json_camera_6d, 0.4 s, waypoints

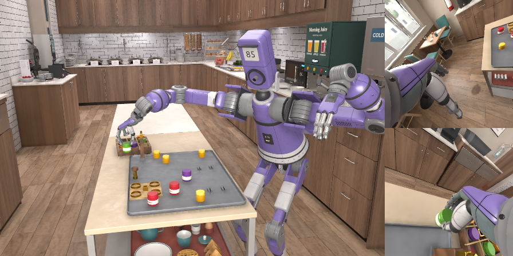R -339 76 1696, 2 96 26, -97 -4 22, 33, tips 15 22 124, 24 70 125, 6 71 126, -10 42 56. L 462 14 1165, 2 96 27, 65 -21 73, 96, tips 15 12 123, 21 -106 124, 4 -106 125, -13 -107 122. Base. Camera 632, -2 -96 -27
{"right": {"position": [-0.339, 0.076, 1.696], "rotation": [-0.223, 0.262, -0.939, -0.975, -0.037, 0.221], "gripper": 0.033, "thumb": [0.015, 0.022, 0.124], "index": [0.024, 0.070, 0.125], "middle": [0.006, 0.071, 0.126], "ring": [-0.010, 0.042, 0.056]}, "left": {"position": [0.462, 0.014, 1.165], "rotation": [-0.761, -0.162, 0.628, 0.649, -0.213, 0.730], "gripper": 0.096, "thumb": [0.015, 0.012, 0.123], "index": [0.021, -0.106, 0.124], "middle": [0.004, -0.106, 0.125], "ring": [-0.013, -0.107, 0.122]}, "base": [0.000, 0.000, 0.000]}

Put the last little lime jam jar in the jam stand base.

{"right": {"position": [-0.398, 0.023, 1.827], "rotation": [-0.315, 0.259, -0.913, -0.949, -0.069, 0.307], "gripper": 0.018, "thumb": [0.016, 0.041, 0.119], "index": [0.023, 0.061, 0.123], "middle": [0.006, 0.060, 0.122], "ring": [-0.010, 0.042, 0.057]}, "left": {"position": [0.462, 0.014, 1.165], "rotation": [-0.761, -0.162, 0.628, 0.648, -0.213, 0.731], "gripper": 0.096, "thumb": [0.015, 0.012, 0.123], "index": [0.021, -0.106, 0.124], "middle": [0.004, -0.106, 0.125], "ring": [-0.013, -0.107, 0.122]}, "base": [0.000, 0.000, 0.000]}
